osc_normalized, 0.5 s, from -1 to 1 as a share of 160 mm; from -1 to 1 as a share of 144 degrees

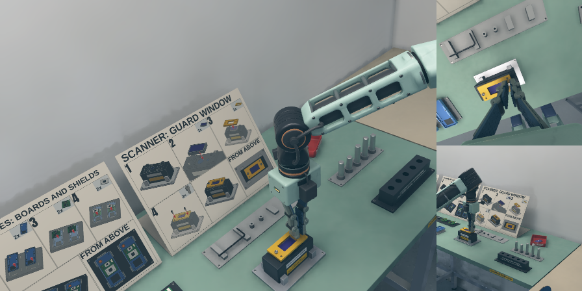R 477 39 97, 1 0 -100, -7 -100 0, 7. Camera 27 461 793, 71 -41 -57, -59 -79 -16

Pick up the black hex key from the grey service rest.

[0.000, -0.002, 0.035, 0.000, 0.000, 0.000, 0.69]
